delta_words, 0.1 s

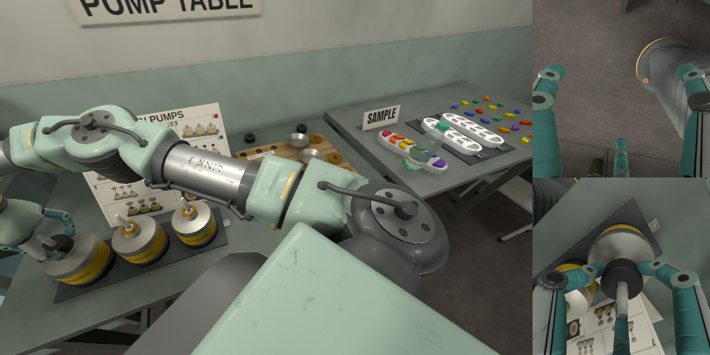R -492 448 187, 0 100 0, -71 0 70, 48, tips 0 -31 146, 28 15 147, -28 17 147. L -455 379 -195, 1 100 0, 35 0 94, 142, tips 0 82 147, 71 -41 147, -71 -41 147. Base. Head -50 48. Camera 567, 0 74 67, 100 0 0

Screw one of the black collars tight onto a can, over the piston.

R right 0 cw 24 close 3t500499500i497500499m501499500 L right 0 B500500500
